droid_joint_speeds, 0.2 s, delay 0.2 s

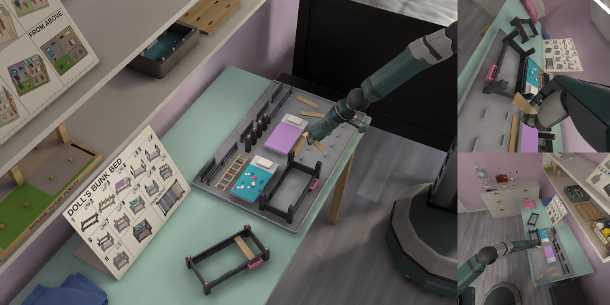R joints 67 68 70 1 -31, 340 -662 132, -23 -25 -94, 74 -67 -1, 10, tips 15 28 124, 16 60 125, 7 45 63. Torso joints 757. Base. Camera 1627 -490 1508, -62 -24 -75, -35 94 -1

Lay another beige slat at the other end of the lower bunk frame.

[0.00, -0.01, 0.01, -0.01, 0.00, 1.00, 0.000, 0.000, 0.000, 0.000, 0.000, 0.000, 0.000, 0.000, 0.000, 0.000, 0.201, -0.003, -0.14]
